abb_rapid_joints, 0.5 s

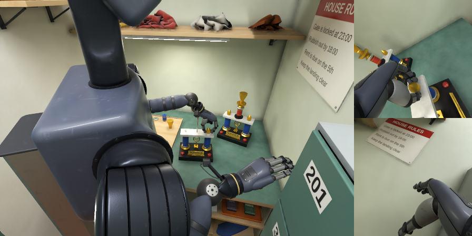R joints -11 13 -38 128 -70 -45 63, 469 -84 1138, 84 -2 -54, 54 -2 84, 96, tips 15 -12 123, 21 106 124, 4 106 125, -13 107 122, -28 104 102. L joints -3 44 0 104 48 -59 -6, 482 377 969, 1 0 -100, -97 25 -1, 23, tips 16 -27 124, 24 -64 124, 7 -66 125, -10 -42 56, -22 -42 51. Torso joints 879. Base. Camera 78 -361 1602, 24 80 -55, 96 -29 -1
T_ROB_R: MoveAbsJ [-10.7,12.7,-38.2,128.3,-70.1,-44.9,63.2], vmax, fine, tool0;
T_ROB_R: g_MoveTo 96.0;
T_ROB_R: Set_thumb [15.0,-12.1,123.0];
T_ROB_R: Set_index [21.1,105.7,124.2];
T_ROB_R: Set_middle [3.9,106.4,125.3];
T_ROB_R: Set_ring [-12.5,106.7,121.6];
T_ROB_R: Set_little [-28.2,104.4,102.2];
T_ROB_L: MoveAbsJ [-3.4,44.4,0.1,103.7,48.2,-59.2,-5.7], vmax, fine, tool0;
T_ROB_L: g_MoveTo 22.8;
T_ROB_L: Set_thumb [16.5,-27.3,124.5];
T_ROB_L: Set_index [23.7,-64.3,124.5];
T_ROB_L: Set_middle [6.6,-65.9,125.2];
T_ROB_L: Set_ring [-10.4,-42.5,55.8];
T_ROB_L: Set_little [-22.1,-42.1,50.7];
Set_torso [878.8];
Set_base [0.0,0.0,0.0];

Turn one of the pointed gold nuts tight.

T_ROB_R: MoveAbsJ [-10.6,12.6,-38.3,128.2,-70.1,-44.9,63.1], vmax, fine, tool0;
T_ROB_R: Set_thumb [14.9,-12.0,123.1];
T_ROB_R: Set_index [21.1,105.6,124.3];
T_ROB_R: Set_middle [3.9,106.3,125.3];
T_ROB_R: Set_ring [-12.6,106.7,121.6];
T_ROB_R: Set_little [-28.2,104.3,102.2];
T_ROB_L: MoveAbsJ [-1.5,47.3,-2.0,100.4,57.6,-58.5,-16.6], vmax, fine, tool0;
T_ROB_L: g_MoveTo 8.8;
T_ROB_L: Set_thumb [16.4,-40.4,121.5];
T_ROB_L: Set_index [22.7,-61.2,123.8];
T_ROB_L: Set_middle [5.6,-60.2,123.3];
T_ROB_L: Set_ring [-10.3,-40.4,63.4];
T_ROB_L: Set_little [-20.7,-39.7,58.0];
Set_base [0.0,0.1,0.0];
